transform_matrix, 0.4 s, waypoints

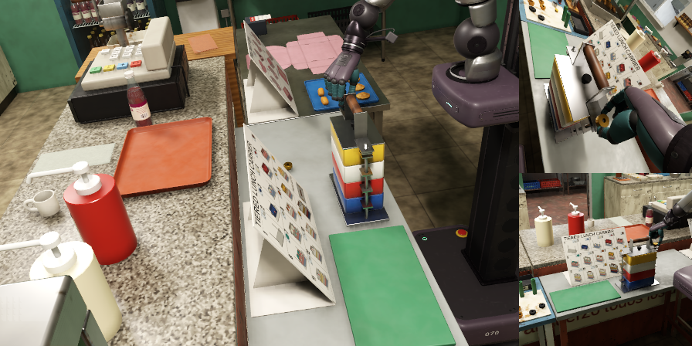R 441 74 251, 0 0 -100, 74 67 0, 12, tips 12 25 125, 17 61 125, 6 45 69, -10 42 62, -21 41 56. Base. Camera 688 1254 872, 1 -83 -56, -99 7 -13
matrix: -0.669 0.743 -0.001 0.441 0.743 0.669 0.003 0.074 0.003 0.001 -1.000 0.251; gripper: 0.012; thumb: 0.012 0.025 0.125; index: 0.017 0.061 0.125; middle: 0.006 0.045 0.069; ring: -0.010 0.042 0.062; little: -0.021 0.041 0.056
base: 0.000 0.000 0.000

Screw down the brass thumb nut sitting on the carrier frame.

matrix: -0.667 0.745 -0.001 0.441 0.745 0.667 0.003 0.074 0.003 0.001 -1.000 0.251; gripper: 0.019; thumb: 0.012 0.021 0.124; index: 0.018 0.066 0.125
